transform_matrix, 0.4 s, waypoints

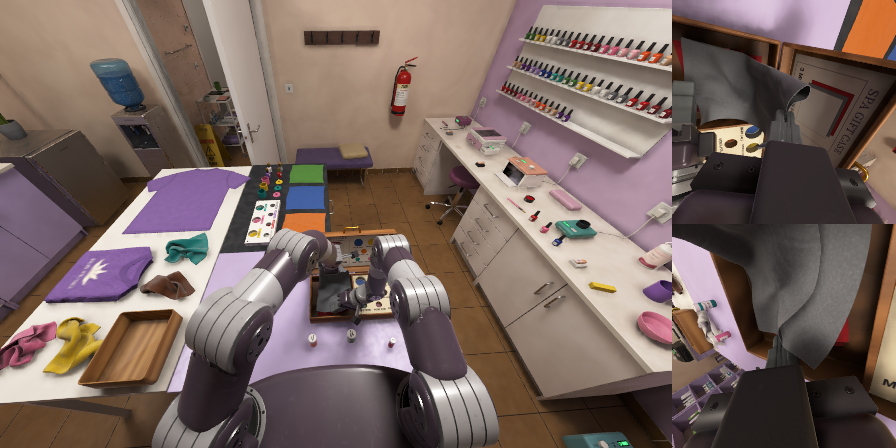R 429 -26 850, 6 64 -77, 2 -77 -64, 2. L 554 -18 984, 45 0 -89, 89 0 45, 3. Base. Camera 25 -6 1756, 70 -4 -71, -6 -100 0
right matrix: 0.998 0.017 0.060 0.429 -0.025 -0.768 0.640 -0.026 0.057 -0.640 -0.766 0.850; gripper: 0.002
left matrix: 0.000 0.895 0.447 0.554 1.000 0.000 0.000 -0.018 0.000 0.447 -0.895 0.984; gripper: 0.003
base: 0.000 0.000 0.000

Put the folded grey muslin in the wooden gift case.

right matrix: 0.998 0.017 0.060 0.429 -0.025 -0.768 0.639 -0.026 0.057 -0.640 -0.767 0.850; gripper: 0.017
left gripper: 0.005
